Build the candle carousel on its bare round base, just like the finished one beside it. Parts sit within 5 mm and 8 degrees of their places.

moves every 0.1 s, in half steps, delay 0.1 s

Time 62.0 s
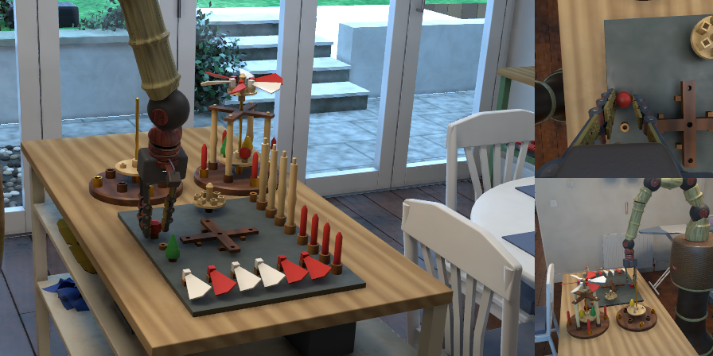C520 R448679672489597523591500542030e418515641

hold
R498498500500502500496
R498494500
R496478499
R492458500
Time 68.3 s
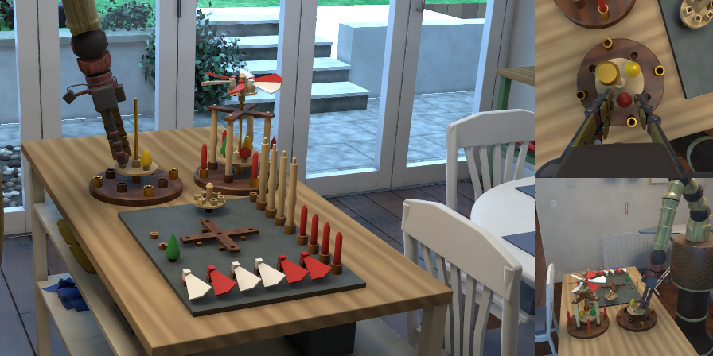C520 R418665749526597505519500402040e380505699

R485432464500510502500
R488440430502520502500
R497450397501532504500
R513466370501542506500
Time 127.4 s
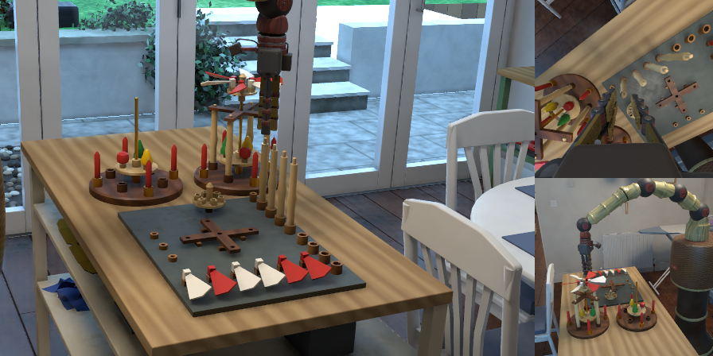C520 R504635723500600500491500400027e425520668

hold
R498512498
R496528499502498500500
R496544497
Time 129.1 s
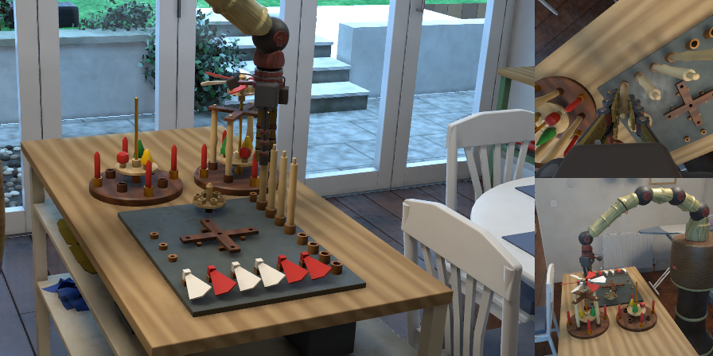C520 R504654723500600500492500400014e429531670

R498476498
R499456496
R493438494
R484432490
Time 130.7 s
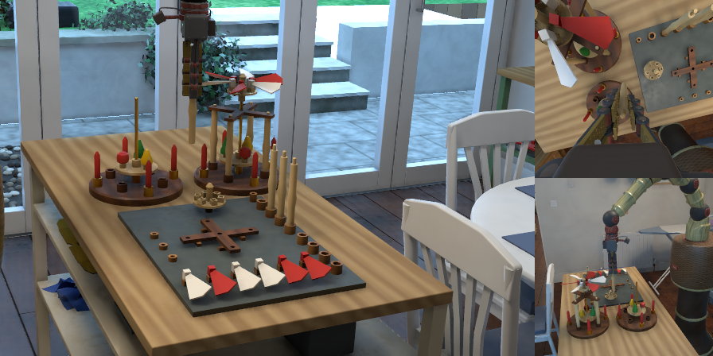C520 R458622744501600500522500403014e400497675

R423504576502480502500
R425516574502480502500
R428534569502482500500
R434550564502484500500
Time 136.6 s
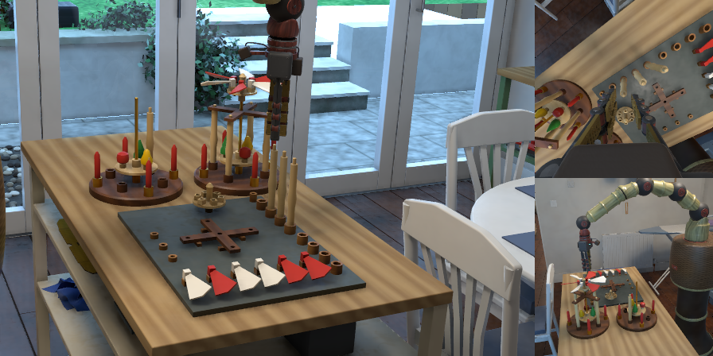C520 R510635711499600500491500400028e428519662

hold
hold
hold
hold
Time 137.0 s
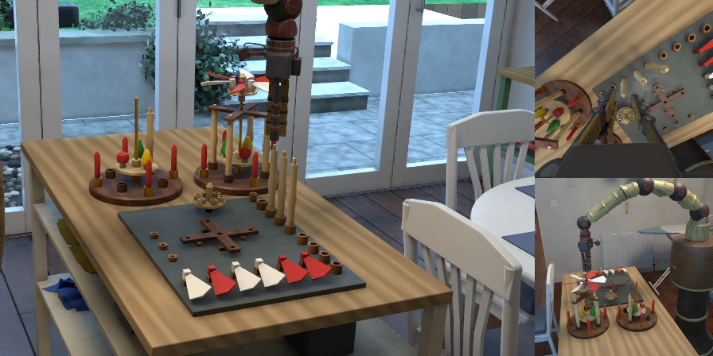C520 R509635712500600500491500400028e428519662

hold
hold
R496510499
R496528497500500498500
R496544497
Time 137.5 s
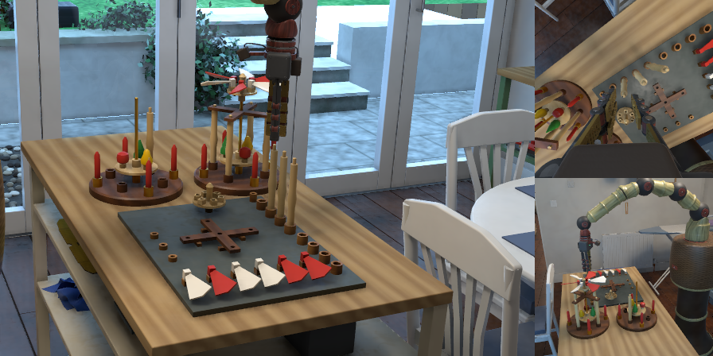C520 R509636712500600500491500400028e428519662

R498550498
R498552498
R496552497
R496542497
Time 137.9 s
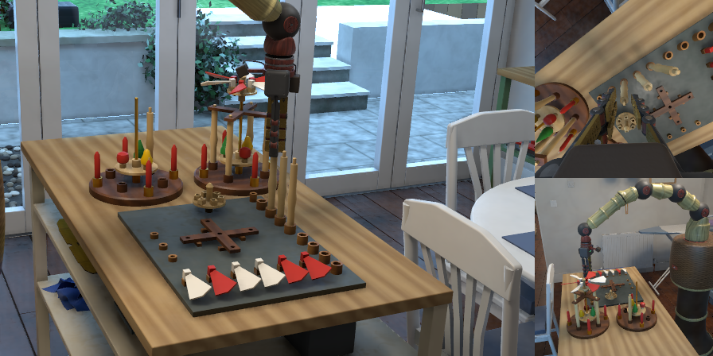C520 R509646712500600500491500400028e430525664

R496532497500500500483
R498516498
R498504500
R498498500
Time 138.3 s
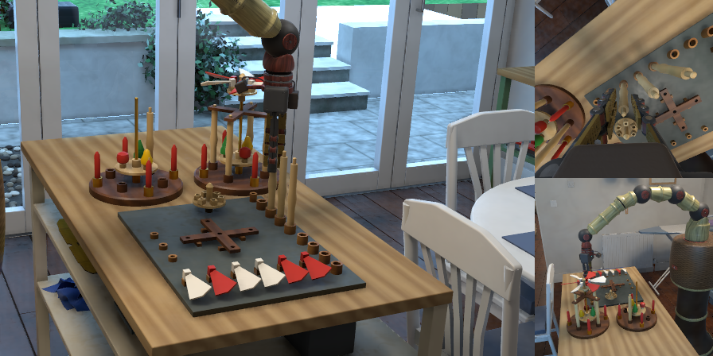C520 R509654712500600500491500400027e431530664

hold
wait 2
R498498498500500500495
R498494498
R498476498
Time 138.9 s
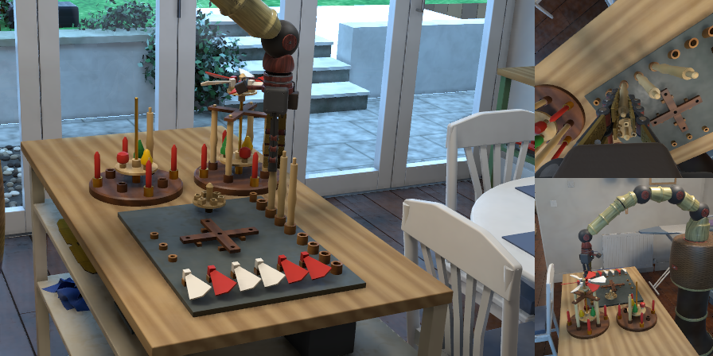C520 R509654712500600500491500400014e431530664

R496454499
R487434503500496498500
R473430511500494500500
R446436525500488500500
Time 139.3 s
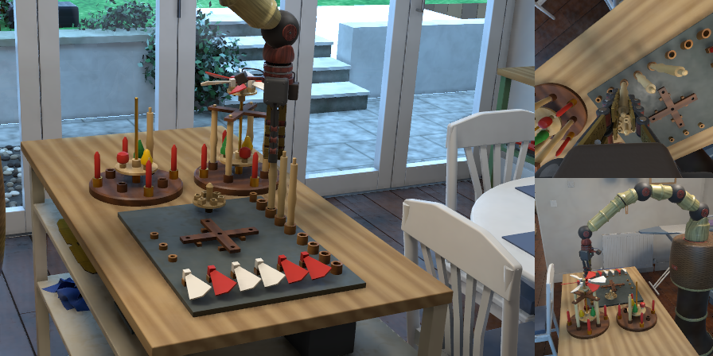C520 R509647712501600500492500400014e429525664

R420448540500482502500
R401464551500478502500
R397474554500476502500
R396482556500476502500
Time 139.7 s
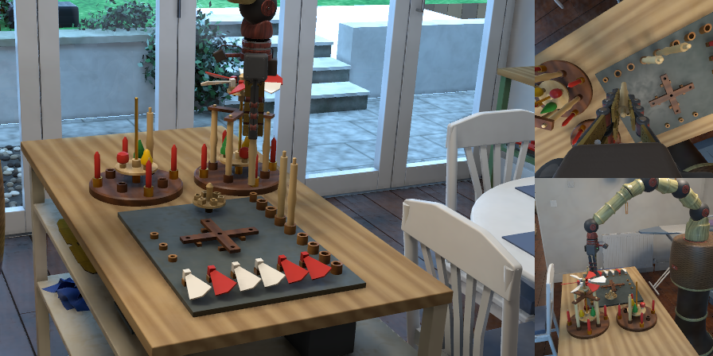C520 R494637719501600500503500400014e420512666

R397488554500476500500
R397494554500476502500
R395500552502476502500
R397504552502476502500
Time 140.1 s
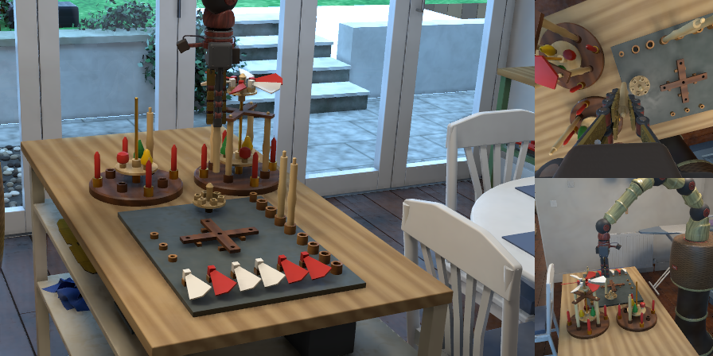C520 R473635731501600500520499402014e409504672

R398510550502478500500
R402516549500478500500
R411522547500480502500
R436532532500484502500
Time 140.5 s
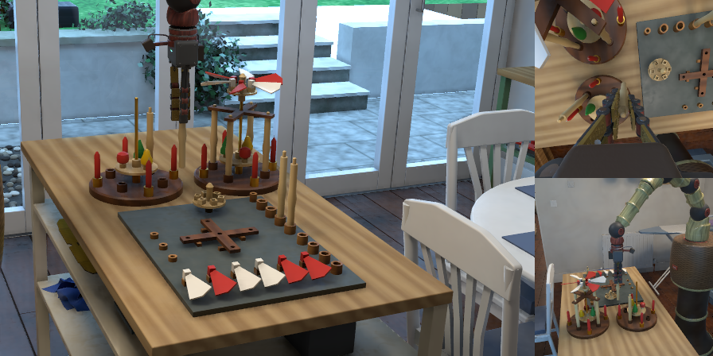C520 R452637742501600500536500407014e399502678

R464536517
R485522503502496500500
R496506497
hold
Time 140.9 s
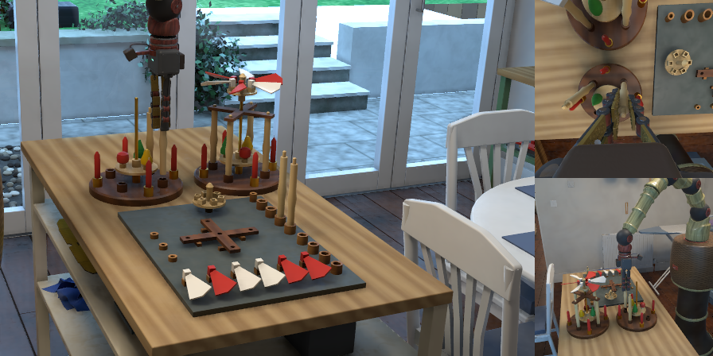C520 R443645746501600499543499410014e395505683

hold
hold
hold
hold
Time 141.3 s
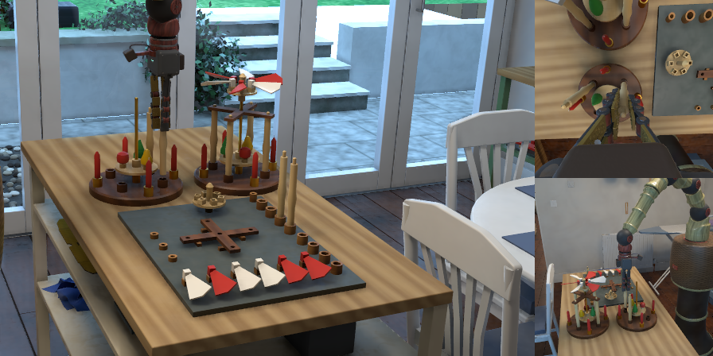C520 R443644746501600500543500410014e395505683

hold
R501494496
hold
hold
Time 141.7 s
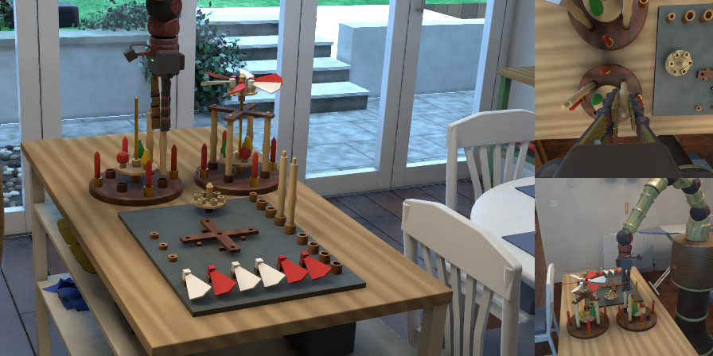C520 R443644746501600500543500410014e395505683

hold
R498504498
R496512497
R496514497
R498510498
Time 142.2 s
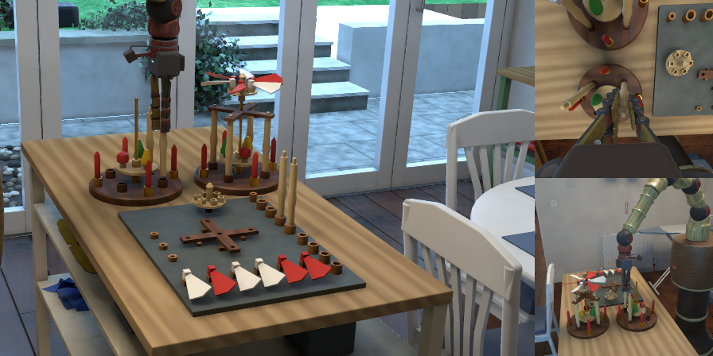C520 R443646746501600500543500410014e396505683

R499510496
R499512496
R499512496
R500512498
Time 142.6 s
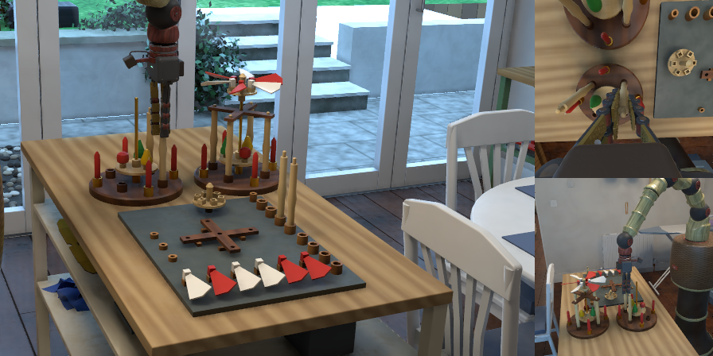C520 R443649746501600500543500410014e396507684

R501514496
R501512496
R499506496
R498500498
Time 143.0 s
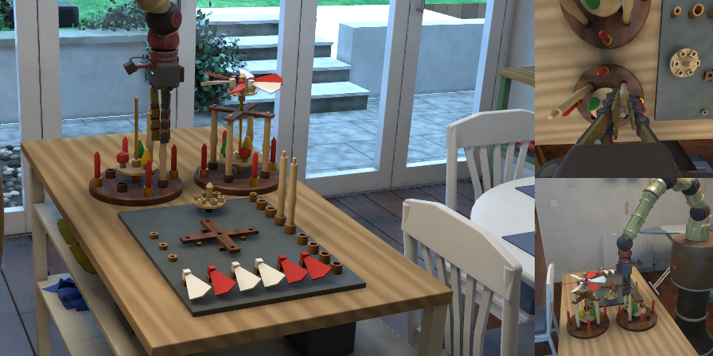C520 R443652746501600500543500410014e397509685

hold
hold
R498500498500500502514
hold
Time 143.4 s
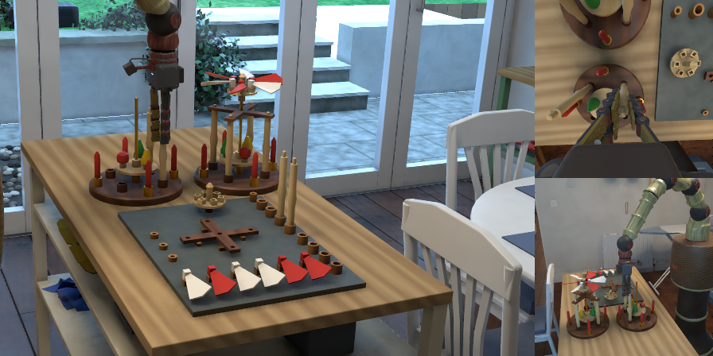C520 R443652746501600500543499410014e397510685

R499500496502500500500
hold
R499500496
R500492498
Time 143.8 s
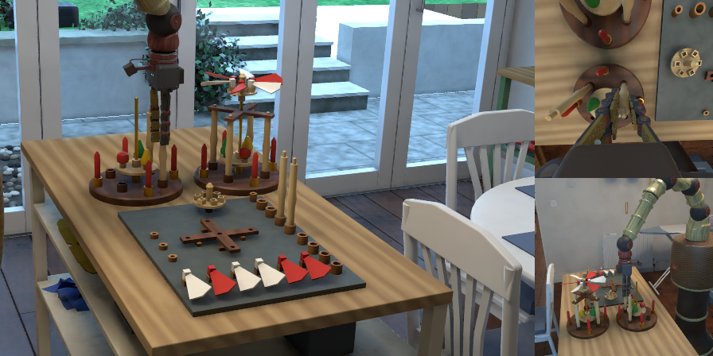C520 R443653746500600500543500410020e397510685

R500470498
R498444498
R498424498
R499420496
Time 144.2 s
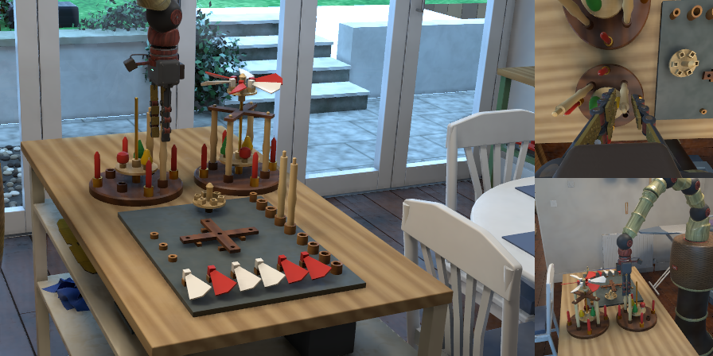C520 R443648746501600500543500410028e396507683

R508420491500502500500
R520424484498504502500
R546436467498510502500
R571448452500516500500
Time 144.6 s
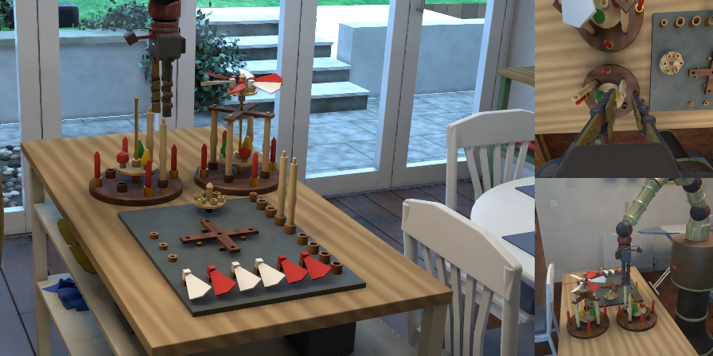C520 R444633745501600500542500409028e394498678

R589466437500520500500
R596476434500520500500
R596484432500520500500
R596490434500520500500
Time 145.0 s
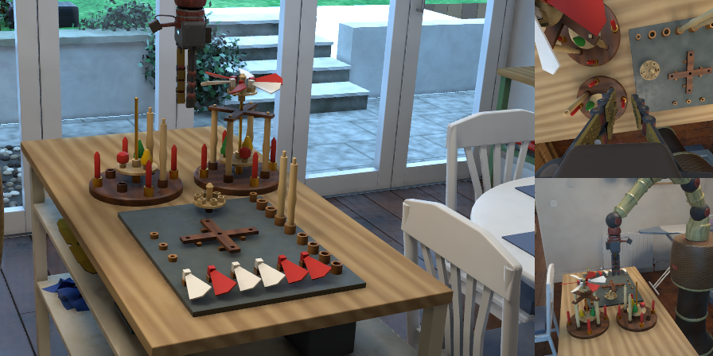C520 R461625734500600500530500405028e401496671

R594494434500522500500
R596500432498522500500
R598502433498520498500
R596506432500520498500
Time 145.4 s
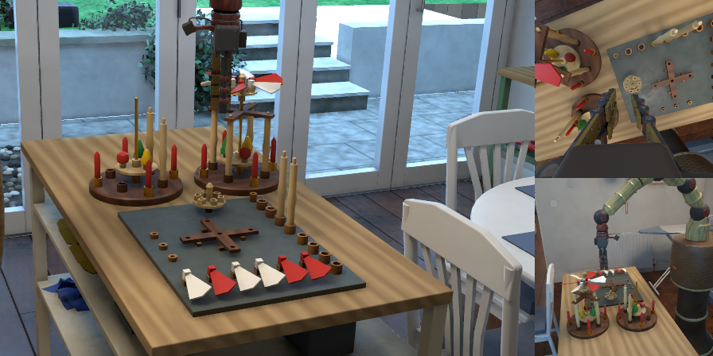C520 R481624722499600500516500401028e411500665

R594510432500520498500
R594514434500520498500
R589522437500520500500
R581526443500518500500
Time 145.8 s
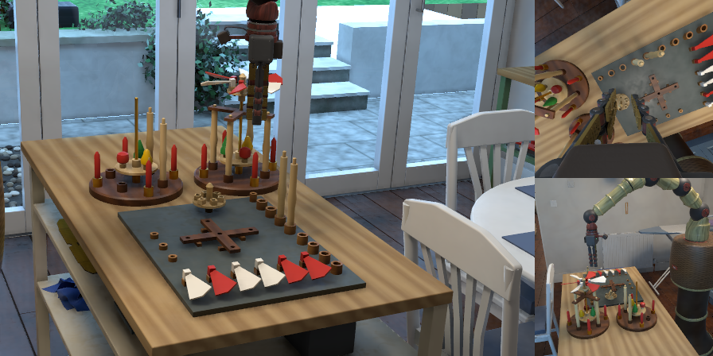C520 R501627709500600500502500400028e422507660

R558534457498514498500
R532536474
R510522490
R498504498500502498500
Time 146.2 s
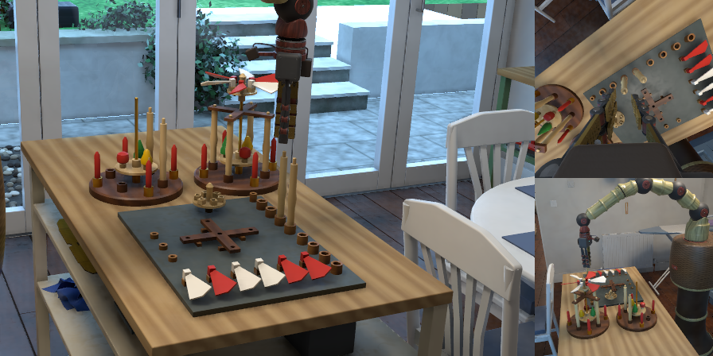C520 R514634700499600500492500400028e430517656

R496494501
hold
R498498500
R498506500
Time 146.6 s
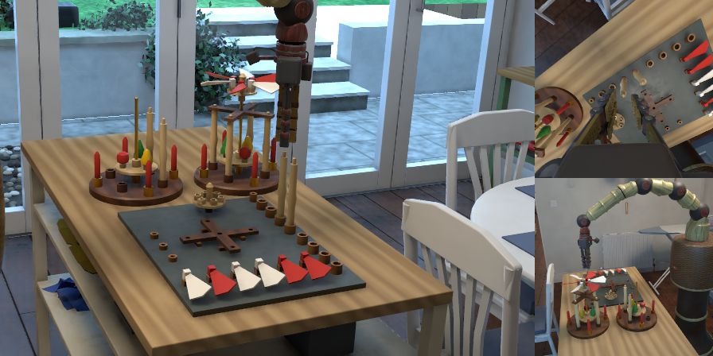C520 R515635700500600500491500400028e430518656

R498518500500498500500
R496534499
R498546500500498498500
R496554499
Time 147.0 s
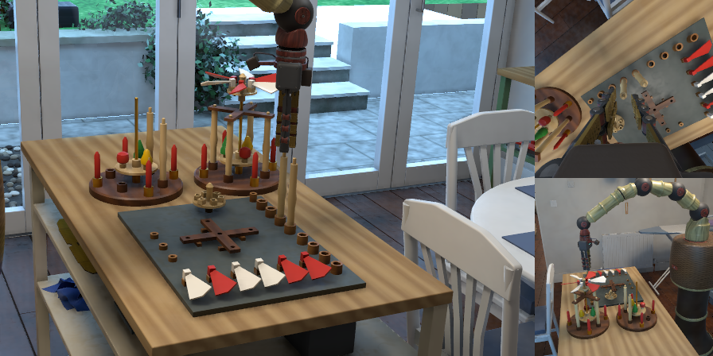C520 R515639700500600500492500400028e431521657

R496554499
R498548500
R496540497
R498524498500500500482
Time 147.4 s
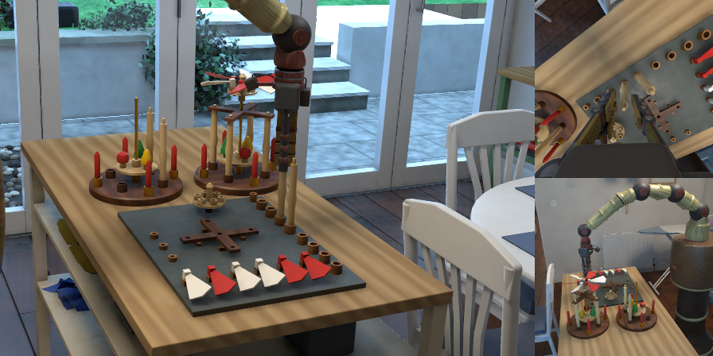C520 R515650700500600500492500400028e433527658

R496510497
R498500500
hold
hold
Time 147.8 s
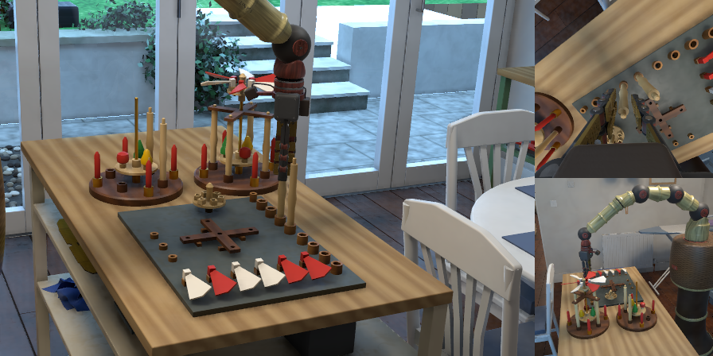C520 R515654700500600500492500400028e434530658

hold
hold
hold
R496486497
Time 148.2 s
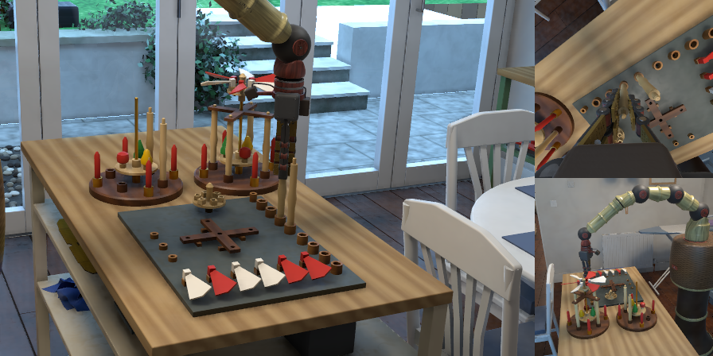C520 R515654700500600500492500400014e434530658

R496466497500500498496
R492446500500500498505
R482434507500498500500
R460432516500492502500
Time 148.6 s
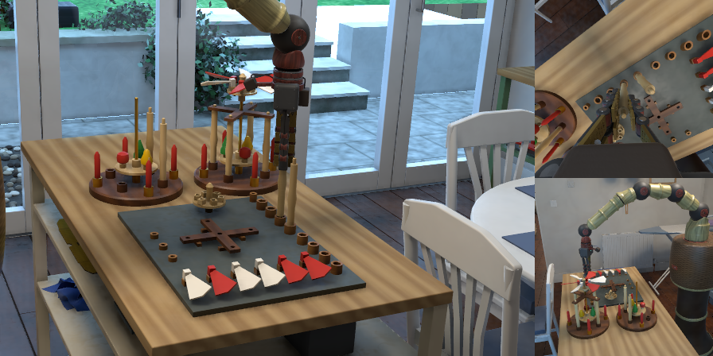C520 R514647700501600500492500400014e433525658

R433430527500486500500
R405432535500482500500
R387436542500480502500
R378442544500476502500
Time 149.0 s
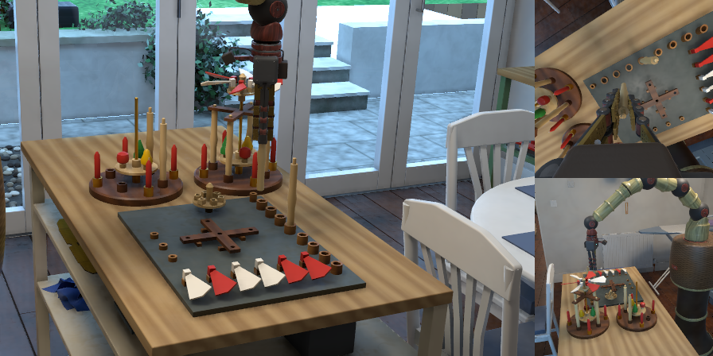C520 R500634706502600500502500400014e423510659

R376450546500476502500
R378456546500476502500
R376462547499476504500
R377466550499474504500
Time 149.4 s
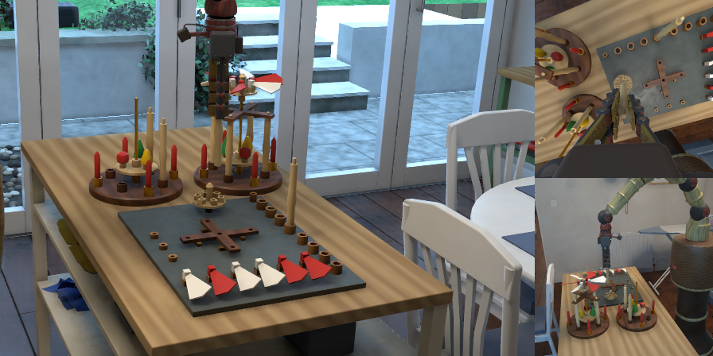C520 R475625715502600500519500402014e408495661

R377470552500474502500
R376474554500474502500
R376480556500474502500
R379486560502474502500
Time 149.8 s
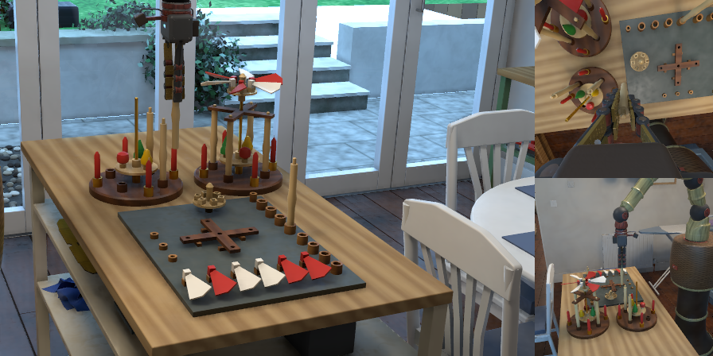C520 R449620726501600500536499407014e393486664

R382494565502474502500
R385504570500474502500
R390514577500474502500
R401530581502476502500
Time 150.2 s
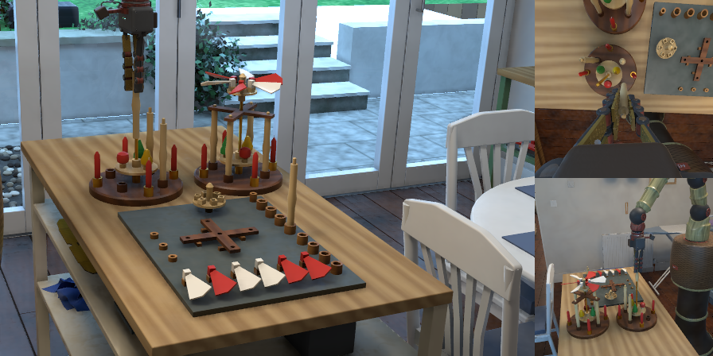C520 R425620739501600499553499415014e381484670

R417552585502478502500
R442572574502484502500
R468586555502490500500
R490582530504494501500
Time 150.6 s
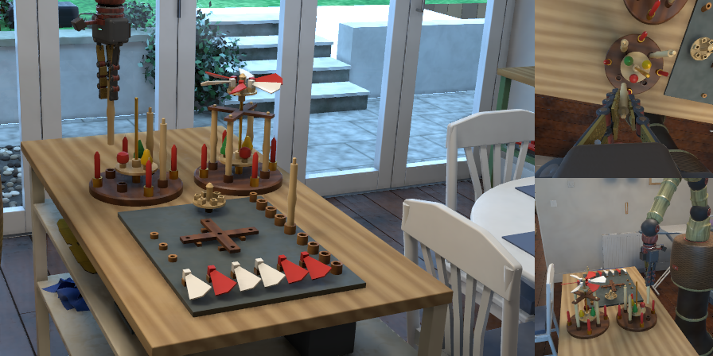C520 R410631756500600499564499423014e376491682

R498568510
R500542498
R499518496
hold
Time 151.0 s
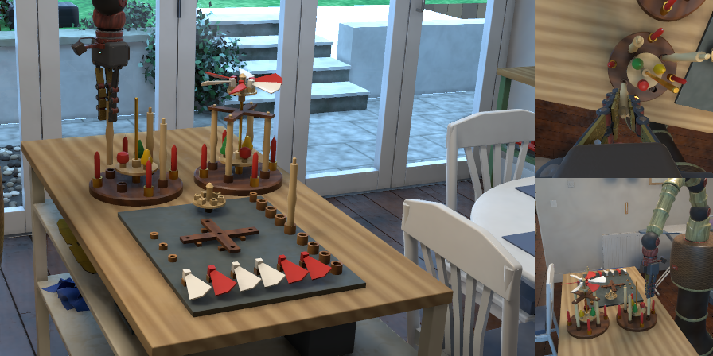C520 R409644758500600500565500424014e378501689

hold
hold
R504504499
R504512499
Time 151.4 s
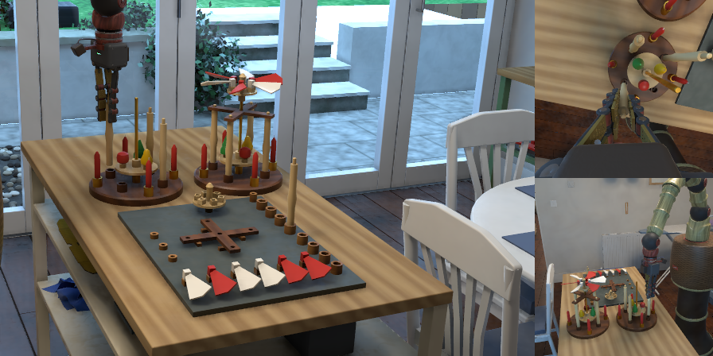C520 R409644758500600500565500424014e378501689

R503514496
R500510498
R500508498
R499510496
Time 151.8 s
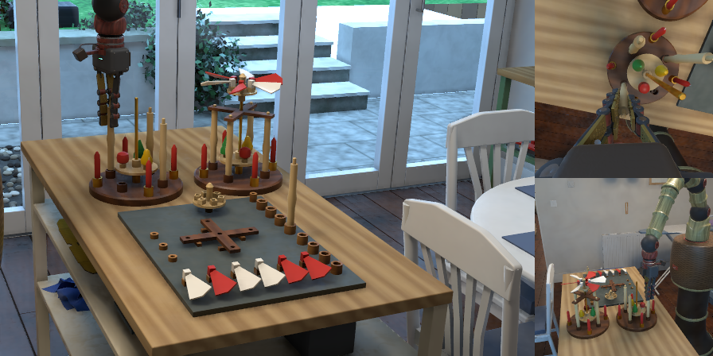C520 R410648759500600500565500424014e379503690

R499514496
R499514496
R499514496
R500512498
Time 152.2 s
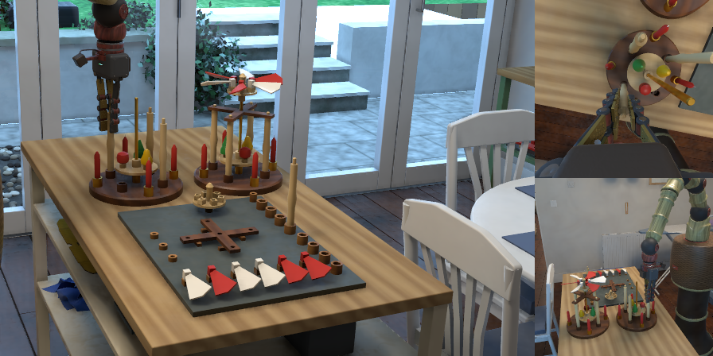C520 R410651759500600500565500424014e379505691

hold
R498500498
hold
hold
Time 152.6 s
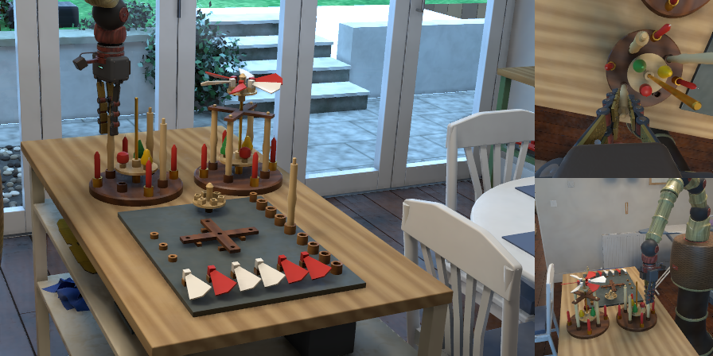C520 R410652759500600500565500424014e380506692

R499500496500500500514
hold
hold
hold
R500498498
